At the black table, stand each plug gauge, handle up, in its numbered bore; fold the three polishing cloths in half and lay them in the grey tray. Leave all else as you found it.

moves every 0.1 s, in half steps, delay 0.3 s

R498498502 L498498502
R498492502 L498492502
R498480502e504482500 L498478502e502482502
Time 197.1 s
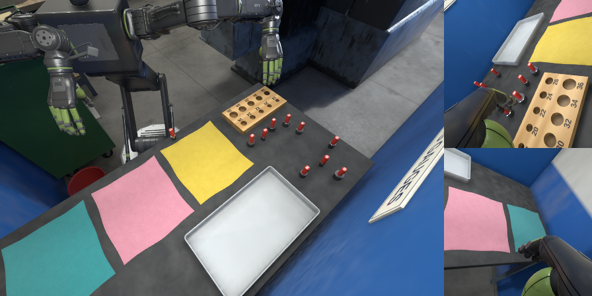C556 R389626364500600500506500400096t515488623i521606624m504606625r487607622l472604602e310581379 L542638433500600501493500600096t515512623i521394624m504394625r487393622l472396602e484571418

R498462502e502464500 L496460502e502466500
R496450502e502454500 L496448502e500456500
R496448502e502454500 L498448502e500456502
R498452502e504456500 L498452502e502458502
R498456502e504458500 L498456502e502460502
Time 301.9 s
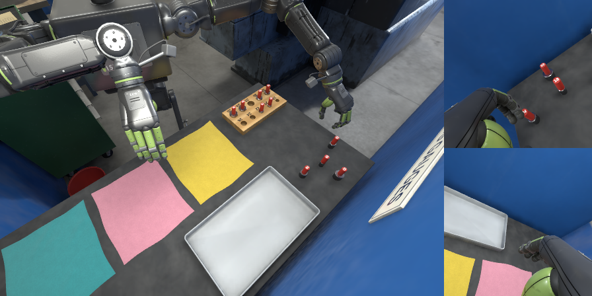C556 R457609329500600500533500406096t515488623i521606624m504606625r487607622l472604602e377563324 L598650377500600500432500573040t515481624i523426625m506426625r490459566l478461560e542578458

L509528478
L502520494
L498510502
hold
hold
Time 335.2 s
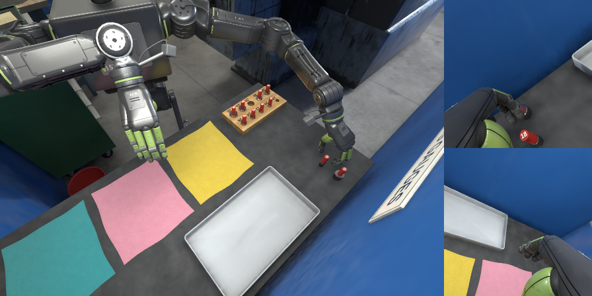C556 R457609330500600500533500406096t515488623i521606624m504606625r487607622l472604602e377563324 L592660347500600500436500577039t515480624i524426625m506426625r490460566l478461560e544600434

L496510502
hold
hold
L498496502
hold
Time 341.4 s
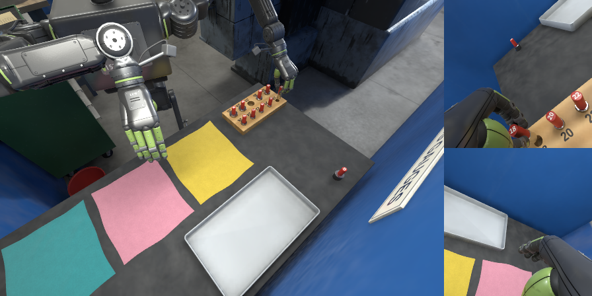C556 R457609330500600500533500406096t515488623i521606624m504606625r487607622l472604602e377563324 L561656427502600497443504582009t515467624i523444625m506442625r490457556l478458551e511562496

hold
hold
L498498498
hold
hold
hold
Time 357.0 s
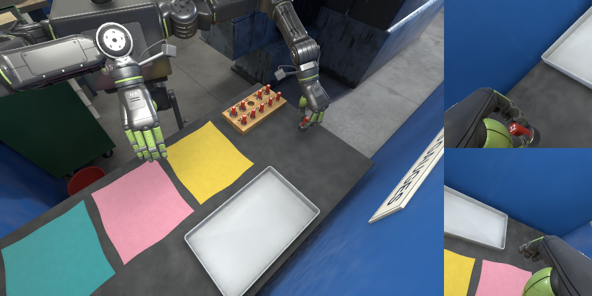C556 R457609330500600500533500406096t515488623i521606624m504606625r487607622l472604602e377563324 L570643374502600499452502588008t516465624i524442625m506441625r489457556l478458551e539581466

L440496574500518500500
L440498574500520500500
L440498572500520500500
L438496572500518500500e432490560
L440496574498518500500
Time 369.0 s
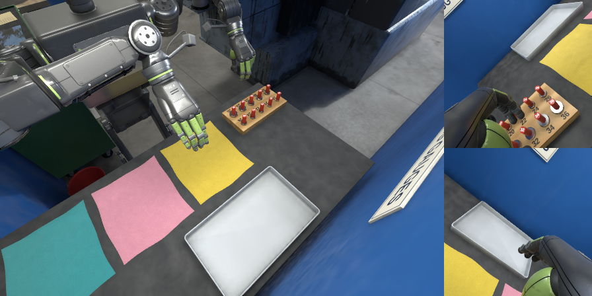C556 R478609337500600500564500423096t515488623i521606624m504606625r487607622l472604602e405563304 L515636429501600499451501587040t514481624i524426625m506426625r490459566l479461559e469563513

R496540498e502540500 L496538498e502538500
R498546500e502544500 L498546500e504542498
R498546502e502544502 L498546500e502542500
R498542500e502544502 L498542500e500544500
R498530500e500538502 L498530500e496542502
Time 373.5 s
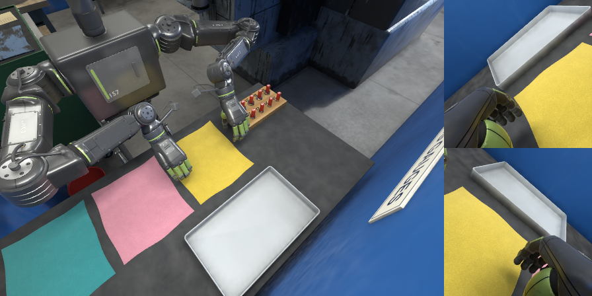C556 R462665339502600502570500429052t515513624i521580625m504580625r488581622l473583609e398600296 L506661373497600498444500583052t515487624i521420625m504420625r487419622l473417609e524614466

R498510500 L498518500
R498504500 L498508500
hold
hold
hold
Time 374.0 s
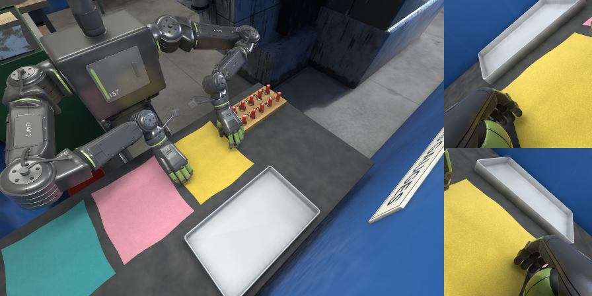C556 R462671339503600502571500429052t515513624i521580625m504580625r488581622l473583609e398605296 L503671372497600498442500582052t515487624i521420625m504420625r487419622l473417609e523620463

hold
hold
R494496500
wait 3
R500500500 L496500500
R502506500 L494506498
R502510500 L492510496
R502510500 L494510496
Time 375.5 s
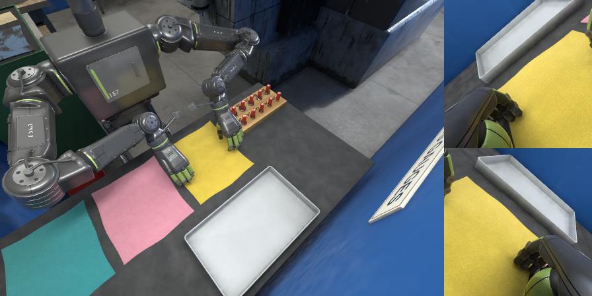C556 R463673339502600502571500429052t515513624i521580625m504580625r488581622l473583609e398606296 L502674371497600498442500582052t515487624i521420625m504420625r487419622l473417609e523622462

Lm500499501
Rm500501501
Rm500502501 Lm500498501
Rt500501500
hold
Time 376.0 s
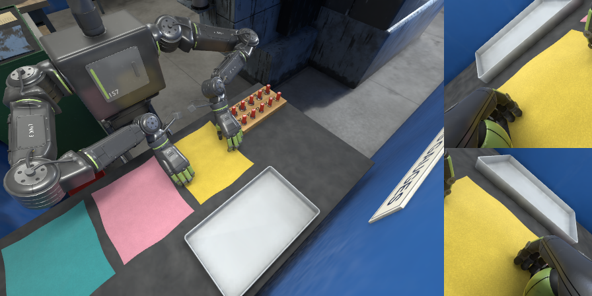C556 R463674339503600502570499429052t515513624i521580625m504579625r488581622l473583609e399607296 L502674371498600498442501582052t515487624i521420625m504421625r487419622l473417609e523623461

Lt501499500m501498501
Rm500503501 Lm501497501
hold
R496504502502498500500
Rm500503502 L498504500t501499501
hold
Rm501503502 Lm500497501
R498506500t500505500i500495500m501496500r500495500l500496500 Lt500495500i500505500m500504501r500505500l500504500
R498506500500500500500m500495500 Lm500505500
Ri500495500m500495500r500495500l500496500 Li500505500r500505500l500504500
R496504502t500505500i500495500m500495500r500495500l500496500 Lt500495500i500505500m500506500r500505500l500504500
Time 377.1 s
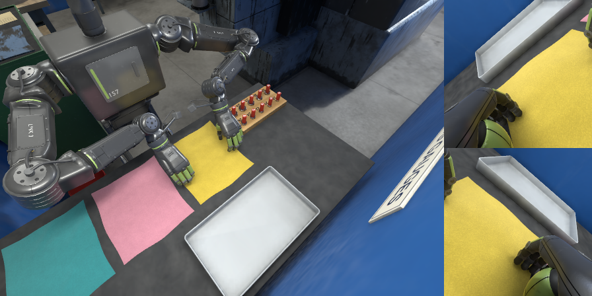C556 R463673339503600502571499430051t515514624i521580625m504580625r488581622l473583609e398607296 L502674371498600498442500582052t515486625i521420625m504420625r487419622l473417609e523623461

Ri500495500m501500500r500495500l500496500 Lt500499500i500505500r500505500l500504500
Rt500505500i500495500r500494500l500496500 L496504502i500505500m500501500r500505500l500504500
Rt500505500i500495500r500494500l500496500 Li500505500r500505500l500504500
Rt500505500i500495500r500495500l500496500 Li500505500r500505500l500504500
Rt500506500i500495500r500494500l500495500 Li500505500r500505500l500505500
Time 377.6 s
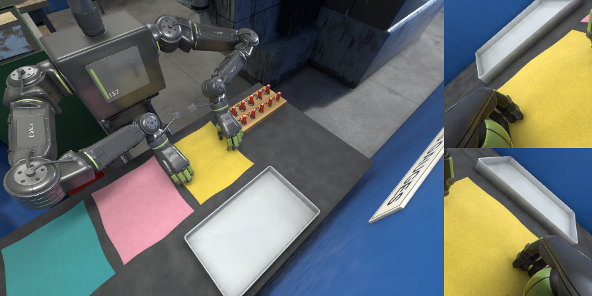C556 R463673339504600501571498429044t515516625i521572625m504578625r488573622l473576609e399607296 L502674371498600498442501582046t515486625i521428625m504422626r487427622l472424609e523623461

Rt500506500i500495500r500494500l500495500 Li500505500m500501500r500505500l500505500
Rt500507499i500495500r500494500l500495500 L496506502i500505500r500505500l500505500
Rt500502499i500495500r500494500l500495500 Li500505500r500505500l500506500
Ri500495500r500494500l500495500 Li500505500r500505500l500506500
Rt500501500i500495500r500494500l500494500 Li500506500m500501500r500505500l500506500
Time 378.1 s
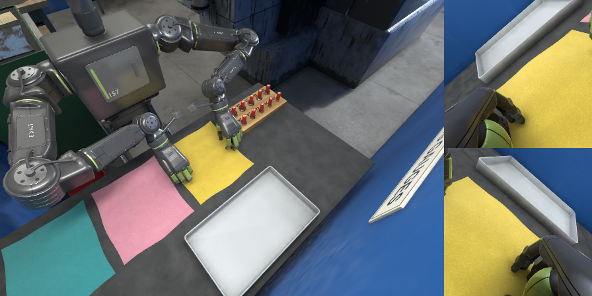C556 R463673339503600502571499430039t515518625i521565625m504580625r488564622l472569609e399607296 L502674371498600498442501582042t515485625i521435625m504421625r487435622l472431609e523623461

Ri500495500r500494500l500494500 Li500506500r500506500l500506500
Ri500494500r500494500l500494500 L496504502i500506500r500506500l500506500
Ri500494500r500494500l500494500 Li500506500r500506500l501506500
Ri500494499r500494499l500494500 Li500506499r500506500l501506500
Ri500493499l500494500 Li500507498r500506500l500506500
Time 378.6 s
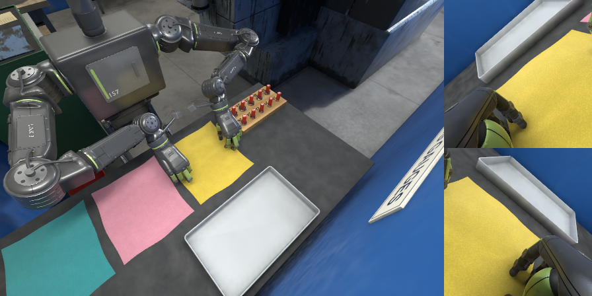C556 R463673339504600502571499429035t515519625i521557626m504579625r488555622l472561609e399607296 L502674371498600498442501582038t515485625i521444626m504421625r487443622l472440610e523623461

Rt501510499i500496499m500499500r500509500l500502500 L498506502t501482497i499507497m500504499r500493500l500493500
R496506500t502523495i499491496m500495499r500511500l501508500 Lt502470493i499511495m500507499
Rt503535489i498486493m500491498l501508500 L498504502t504459488i498514493m501511498l501493499
R498504500t503534488i498485493m500488498r500502500l500503500 Lt503471489i498512494m500511498r500499500l500500499
Ri498487494m500489498r500499500l500499500 L496504502t503478491i497513493m500511498r500503500l500503500
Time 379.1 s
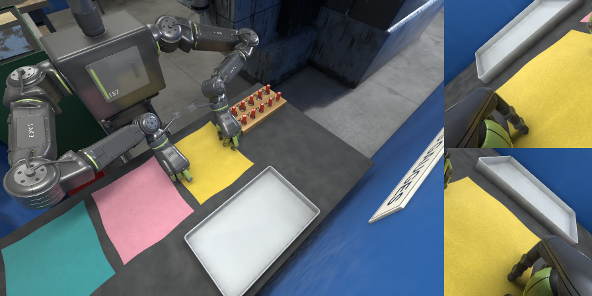C556 R463673339503600502571499429030t515519625i521549625m504579625r487549621l472553610e399607296 L502674371498600498443501582033t515485625i521453624m504421625r487450622l472447610e523623461

R494502504i497485492m500491499r500497500l500497500 Lt504480492m500509499r500505500l500504500
R494502502t505520491i497483491m500493499r500495500l500495500 L494502504i497515492l500504500
Rt506520491m500495500r500495500l500495500 Lt506483492m500506499r500504500l500504500
Rt503495504i500501500m500500502r500495500l500494500 Lt506484493m500505499r500504500l500504500
Rt503494505m500500503r500495500l500494500
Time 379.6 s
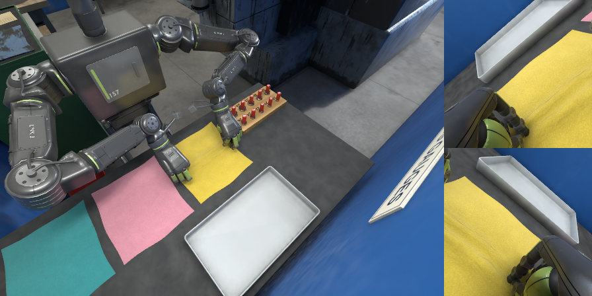C556 R464674339504600502571499430000t513542620i521546624m504567623r487557621l472559610e399607296 L502675371498600498442501582000t512457619i522456623m504433623r487445622l472443609e523623461

Rt504495505m500499503r500495500
Rt504500502 Lm500505499r500501499l500502500
Rt504502502m500497501
R496502502t504504501i500502501m500496501 L496498502r500501500
R494500502t504505500m500495500 L496496502
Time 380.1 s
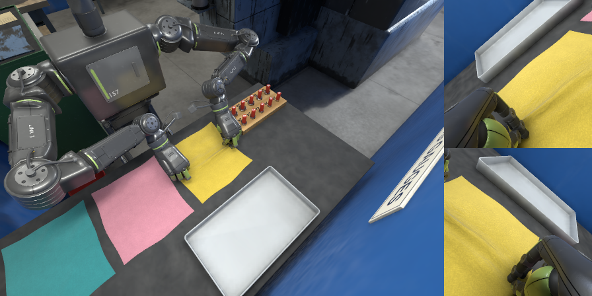C556 R463674339504600502571499430000t511542623i521548625m504563624r487549622l472550610e399607296 L502675371498600498443501582000t511451618i520459622m504436623r487450622l472448609e523623461

R494496502t504506498i499497499m500498499r500503500l500502500 L496492502t507487494
R494490502t505518493i498488495m500494497r500502500 L498486502
R498480500t506528486i498481492m500493497 L498478500
R498476500t507531484i498480491m500492497 L498476500500500500500
R498476500t508529484 L498476500
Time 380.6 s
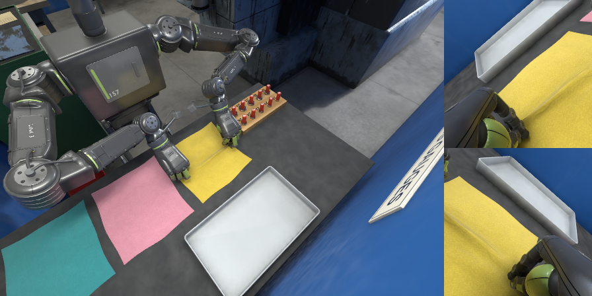C556 R463673339503600502571499430000t512545624i521552626m504559625r487548622l472550610e398606296 L502674371497600498443500582000t511451618i520459622m504438623r487451622l472449609e523623461

R498480500 L498480500
Rt508525485i498487493r500502500l500501500
hold
hold
Rt506517491i498491496m501493497
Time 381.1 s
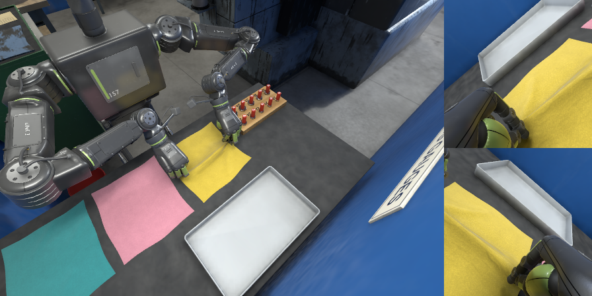C556 R463668339503600502571499430000t511552622i521546624m504559625r487549622l472551610e398603296 L502669371497600498443500582000t511451618i520459622m504438623r487451622l472449609e524621461

Rt504508495i499496498m500496498
R498500500t503500499i500499500m500498499 L498500500
R498504500t503495501i501502501m500500501 L498502500500500498500
R498508500498498500500t502496501i501503501m500500501 L496506500
R498510500 L496510500500502498500
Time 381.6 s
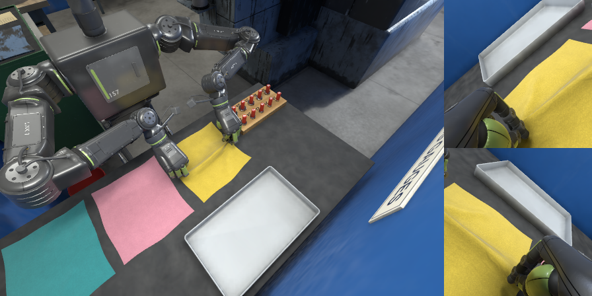C556 R463668339503600502571499430000t511552621i521546624m503559625r487551622l472552610e398603296 L502669371497600498443500582000t511451618i520459622m504438623r487451622l472449609e524621461

R498512500496500502500i501502501 L498512500500502496500
R498514500496500502500m500499499 L498512500
R500512500 L496510500500500498500
R498508500498498500500t503509497i500496498m501497498r500497500l500498500 L496508500500502498500
R498504500t505521492i499490496m501494497 L498504500
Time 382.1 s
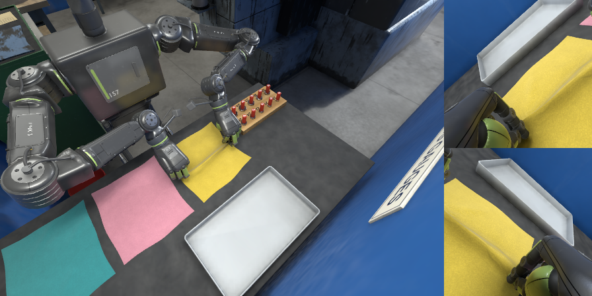C556 R463671339502600500571498430000t511548621i522546624m503559626r487551622l472552610e399604296 L502672371500600498443501582000t511451618i520459622m504438623r487451622l472449609e523622461

R498502500t506528486i498486493m501492496 L498502500500500498500
Rt506525487i496489495
hold
Ri500486493
Ri501486493m501489495
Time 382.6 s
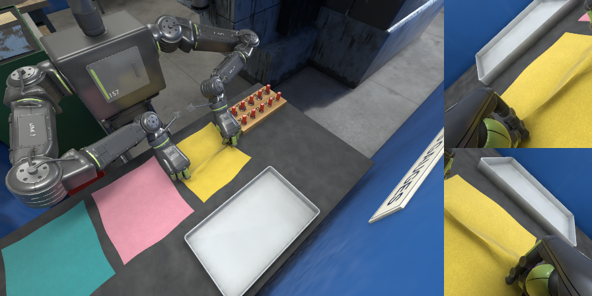C556 R464673338502600498572498431000t511556620i522544623m504561625r487548622l472550610e400606297 L502674371501600499444502583000t511451618i520459622m504438623r487451622l472449609e523623461

Rt510521489
hold
L496498502
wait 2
Lt507488495i498511494
R498500500t507507497i500499500m501498499r499510503l497509502 Lt506499501i500499501m500496502r499491503l497492502
R498504500t502470507i502531506m500519502r498528505l496529502 Lt502525508i502470507m500476504r498472505l495470502
R498506502t503443506i501555502m500534502r499547502l498543497 Lt503555506i502445503m500460502r497454502l498455497
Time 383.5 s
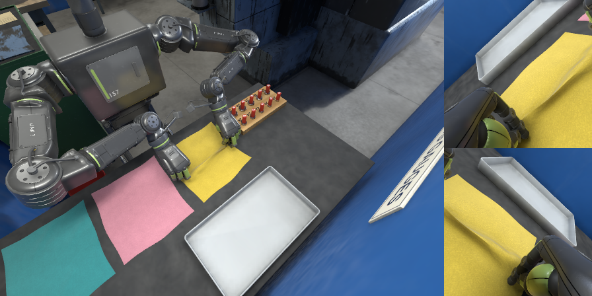C556 R464673338502600499572498431000t510557620i520544623m503561626r487548622l472550610e400606297 L502674371501600498444502583000t511451618i520459622m504438623r487451622l472449609e523624461

R498504502t504437503i502551501m500542500r500543499l501538493 Lt501554504i501447502m500466501r500458498l503458491
R498508498t505448496i499542496m501537497r503531496l504525491 Lt503538498i498453494m500477498r503474497
Rt505456491i499522494m501523495r502516496l503513494 L500500498t502517496i497469491r503486497l503489495
R492506504t505464489i499509497m500506498 Lt502507498i499488496r502492498l501498499
Rt504476491m500498501 Li501500500r500495498l501500500
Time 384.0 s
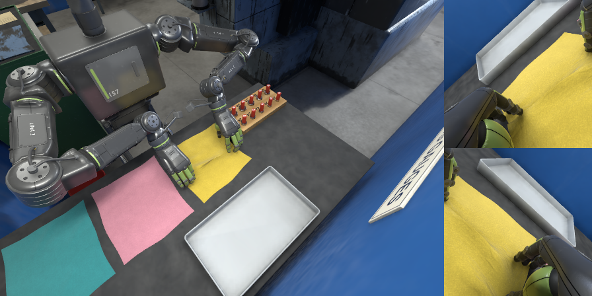C556 R464673338503600498572497431066t512514627i522593628m504597627r486597625l469595607e400606297 L502673371501600498444502583082t513501626i522409628m504400627r485404625l470402606e523623461

Li501505502l500499500
R498500502t499506503m500497501
R498504500t497511504
R498506500t497512505m500497501
Rt498509503m500497500
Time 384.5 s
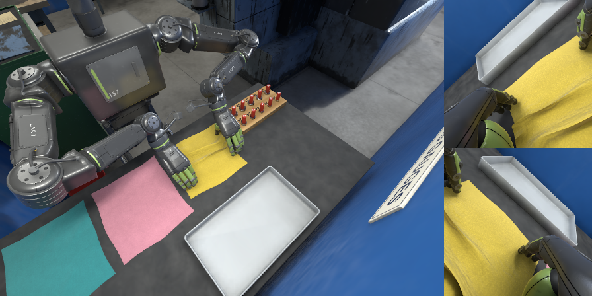C556 R464674338502600498572497431096t518475618i521604625m504609625r488607622l471604602e400606297 L502674371501600498444502583096t515512623i521393624m504393625r487393622l472396602e523624461

Rt499507503m500496501
Rt499508502m501496501
Rt499508503m501495502
R496504500t499509503
Rt499508503
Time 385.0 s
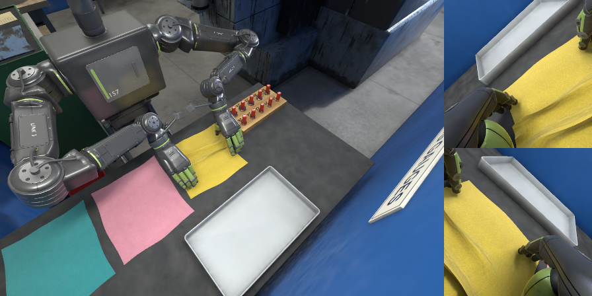C556 R464674339502600498572497431096t516483621i521604625m503608624r488607622l471604602e400606297 L502674371501600498444502583096t515512623i521394624m504393625r487393622l472397603e523623461

Rm501494501
Rt499508502m501493501
R496504500
R496502500t499509502m501493501
Rm501493501
R498504498m501493501
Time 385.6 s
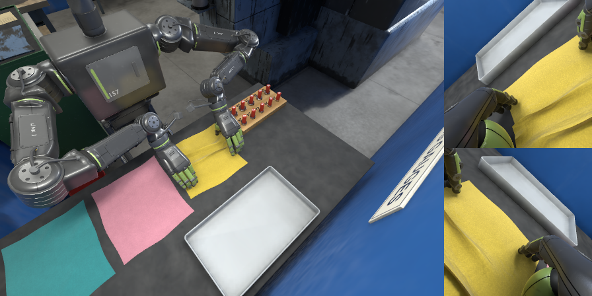C556 R464674339502600498572497431096t515486622i521604625m503609625r488607622l471604602e400606297 L502674371501600498444502583096t515512623i521394624m504393625r487393622l472397603e523624461

hold
R496504500t499506502
hold
hold
R496504500m501495501
hold
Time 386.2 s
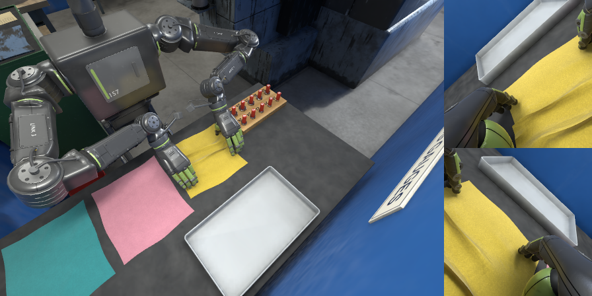C556 R464674339502600498572497431096t515489623i521604625m504606625r488607622l471604602e400606297 L502674371501600498444502583096t515512623i521394624m504393625r487393622l472397603e523624461

Rm500496501
Rt499504501
Ri500501500
hold
Rm500497502
Rt500503501m500497501
hold
R496504500m500498501
Rt500502500m500498500
hold
Rm500499500
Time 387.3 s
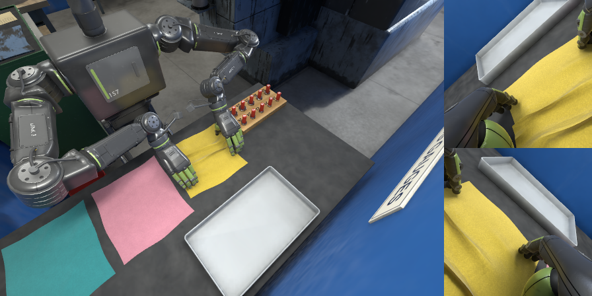C556 R464674339502600498572497431096t515489623i521605624m504605626r488607622l471604602e400606297 L502674371501600498444502583096t515512623i521394624m504393625r487393622l472397603e523624461

Rt500502500
hold
hold
R498504498
Rt500503501
Rm500499500
Rt500503500
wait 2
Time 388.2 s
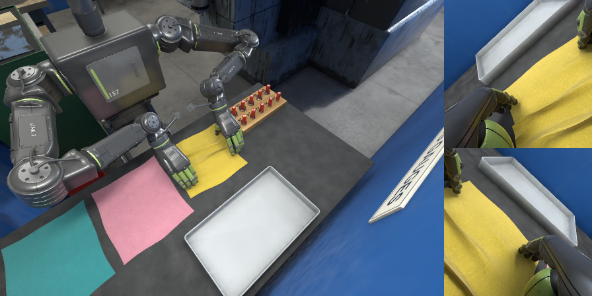C556 R464674339502600498572497431096t515489623i521605624m504605625r488607622l471604602e400606297 L502674371501600498444502583096t515512623i521394624m504393625r487393622l472397603e523624461

Rm500500501
Rt501503501
Rm499500501
hold
Rm499501500
hold
Rt501502501
hold
Rt501502500
hold
Rm500502500
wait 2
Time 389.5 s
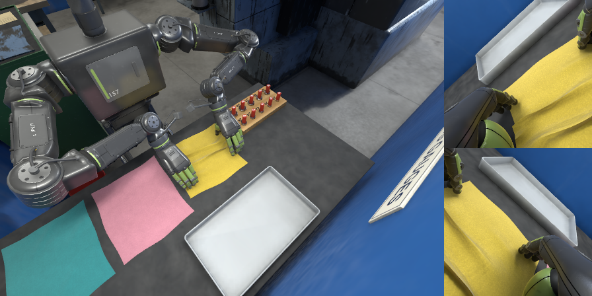C556 R464674339502600498572497431096t515490623i521605624m504605625r488607622l471604602e400606297 L502674371501600498444502583096t515512623i521394624m504393625r487393622l472397603e523624461

hold
hold
hold
hold
R498504498m499502500
hold
hold
hold
Rt501501501m500503500
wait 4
Rt502501500
hold
hold
R498502498m499503499
hold
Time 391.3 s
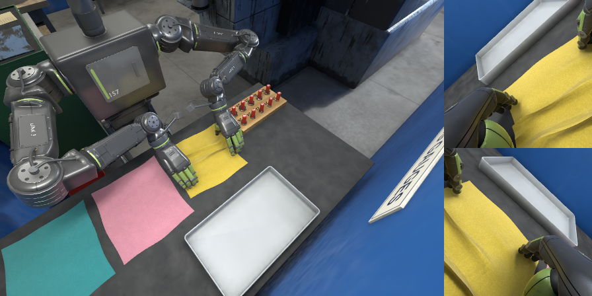C556 R464674339502600498572497431096t515491623i521605624m504606625r488607622l471604602e400606297 L502674371501600498444502583096t515512623i521394624m504393625r487393622l472397603e523624461

R498504498
hold
Rm500501500
hold
hold
Rm500500501
hold
Rt501502501
Rm500499501
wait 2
Rm501499500
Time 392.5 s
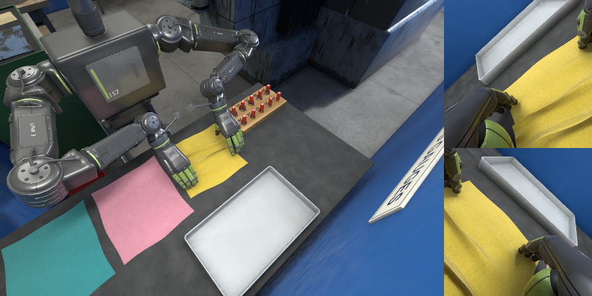C556 R464674339502600498572497431096t516490623i521605624m504607625r488607622l471604602e400606297 L502674371501600498444502583096t515512623i521394624m504393625r487393622l472397603e523623461

L498500500
L498502500
L496504500
L496502500
L498502500
Rm500498500 L498502500
L498504500t501500500m501500500
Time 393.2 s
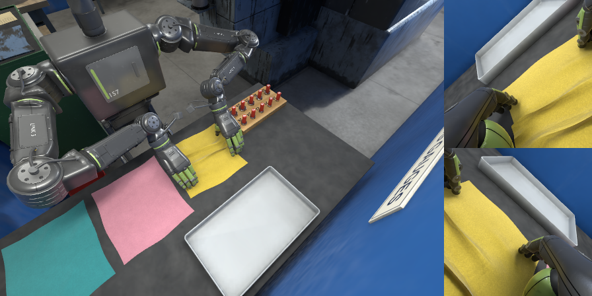C556 R464674338502600498572497431096t516491623i521605624m504607625r488607622l471604602e400606297 L502674371501600498444502583096t514512623i521394624m504393625r487393622l472397603e523624461

Rt500501500
L496504502
Lt501499500
hold
Lt501499500
Rm500497501
Lt501498500
Lt502497501
hold
L498504500t502495501
Rm501496501 Lt502494501m500501501
Lt502495501
Lm500502501
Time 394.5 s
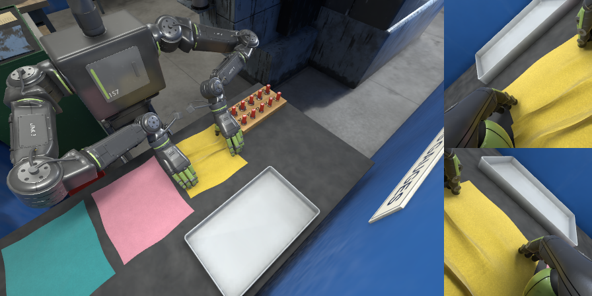C556 R464674338502600498572497431096t516490623i521605624m504607625r488607622l471604602e400606297 L502675371501600498444502583096t515512622i521394624m504393625r487393622l472397603e523624461

Lt501497501
Rt500502500
hold
Rm500496501
Lt501497501
R498506500m500495501 Lm501502501
R498504500
hold
L496506500
Rt500502501
Lt500497500m500502500
Rm500494501 L496504500
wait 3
L498504500
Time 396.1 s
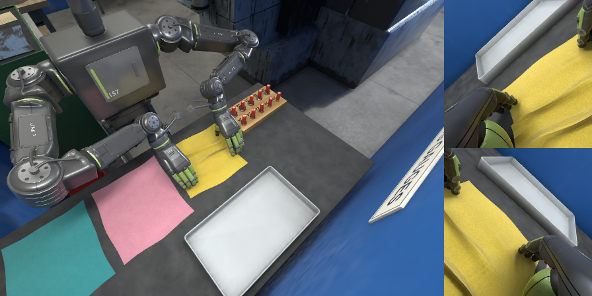C556 R464674338502600498572497431096t515490623i521605624m504606625r488607622l471604602e400606297 L502675371501600498444502583096t515510622i521394624m504393625r487393622l472397603e523624461

Rm501495500
Lm501503501
Rt500502500
hold
Rm500497501
Rm500497501
Rt500503501
Rm500498501
Lm501504501
hold
Rt500502500
R496500500 L496502498
R496494500500502500500m500499501 L496500498
R498486498500504500500t500502501 L496498498
R496478500t500499501m500501500 L494494500m501503500
R492474502500504500500t500497501 L492490500
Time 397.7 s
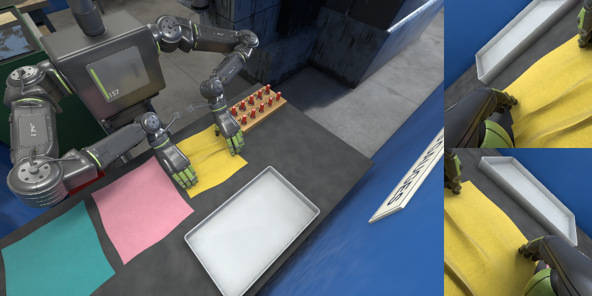C556 R464674339502600498572497431096t515491623i521605624m504605626r488607622l471604602e400606297 L502674371501600498444502583096t516510622i521394624m504394625r487393622l472397603e523624461

R488476506t500496500m500502499 L494488498t499502501m501500500
R482482509500504500500 L494490496t499503501m499497500
R480490511 L494492496t500503500
R482496509500502502500 L494492496
R486500508500502502500 Lt500501500
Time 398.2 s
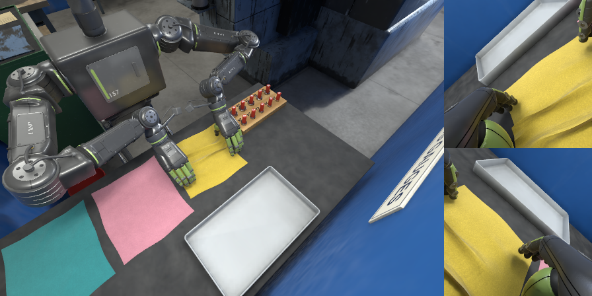C556 R462669339502600498570497428096t515489623i521605624m504606626r488607622l471604602e400603297 L501673371501600499444502583096t515510623i521394624m505396626r487393622l472397603e523624460

R490500504 L496496498
hold
R496498502
hold
hold
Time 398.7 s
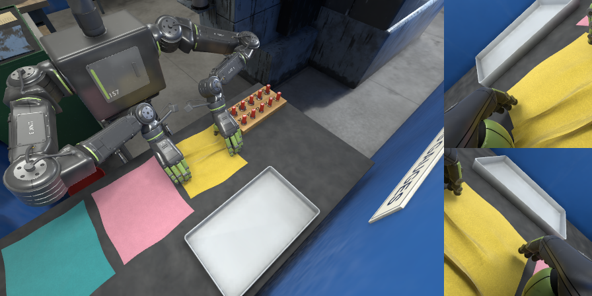C556 R459668341501600498568498427096t516488623i521605624m504606625r488607622l471604602e401603297 L501672370501600498444502583096t515512623i521394624m504394626r487393622l472397603e523624458

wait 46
R498500500
R500502502500502500500 L498498502500502500500
R500506506 L500500502500504500500
R502510508500504498500 L500500502500504500500
R504514508500504498500 L500502504500504498500
R506514510500504500500 L502502504500506498500
R504512510500504500500 L500500502500506500500
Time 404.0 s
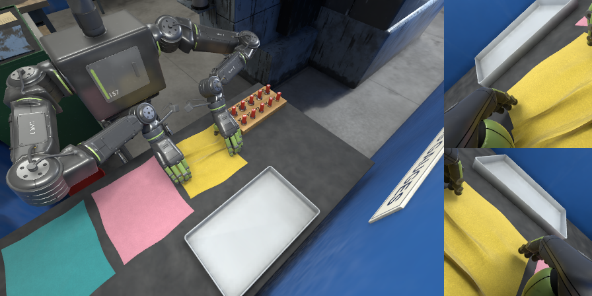C556 R459669342501600498568498426096t516488623i521605624m504606625r488607622l471604602e402604298 L501672370501600498445502584096t515512623i521394624m504394626r487393622l472397603e523624459

R502510508500504500500 L500500502500504500500
R502506504 L500500502500502500500
R500504502 L498498502500502500500
L498498500
hold
